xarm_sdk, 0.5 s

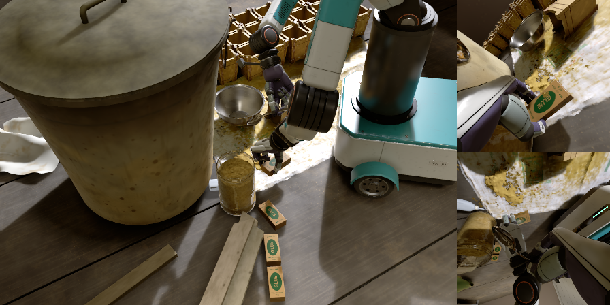R 318 140 261, -12 97 -19, -50 -23 -83, 0, tips 15 41 121, 24 53 121, 6 55 123, -8 29 64, -17 31 56. L 326 190 72, -3 19 -98, -78 62 14, 36, tips 15 -19 122, 24 -71 123, 6 -71 122, -8 -28 65, -16 -31 57. Camera 183 1193 1204, 18 -67 -72, -98 -22 -4
right.set_servo_cartesian([317.6, 139.7, 261.3, -103.2, 31.2, 0.0])
right.set_gripper_position(0)
right.move_thumb(15.1, 41.2, 121.2)
right.move_index(23.8, 53.3, 120.8)
right.move_middle(6.3, 55.1, 122.6)
right.move_ring(-7.9, 29.0, 64.0)
right.move_little(-17.2, 30.9, 56.3)
left.set_servo_cartesian([326.1, 189.8, 72.5, 171.8, 7.1, -129.5])
left.set_gripper_position(333)
left.move_thumb(15.3, -19.4, 121.5)
left.move_index(23.8, -70.7, 123.1)
left.move_middle(6.5, -71.1, 122.5)
left.move_ring(-7.7, -28.2, 65.0)
left.move_little(-16.3, -30.9, 56.7)

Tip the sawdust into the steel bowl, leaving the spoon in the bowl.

right.set_servo_cartesian([317.2, 29.0, 245.6, -105.3, 19.2, -1.7])
right.move_thumb(16.8, 52.0, 117.1)
right.move_index(22.5, 48.2, 118.7)
right.move_middle(5.9, 50.3, 120.6)
right.move_ring(-8.2, 29.2, 63.1)
right.move_little(-17.0, 31.0, 57.4)
left.set_servo_cartesian([370.6, 174.8, 67.7, 176.0, 8.2, -108.4])
left.set_gripper_position(200)
left.move_thumb(16.4, -29.9, 119.5)
left.move_index(22.8, -62.7, 121.9)
left.move_middle(6.3, -66.8, 121.4)
left.move_ring(-7.9, -28.3, 63.2)
left.move_little(-15.7, -31.0, 57.5)
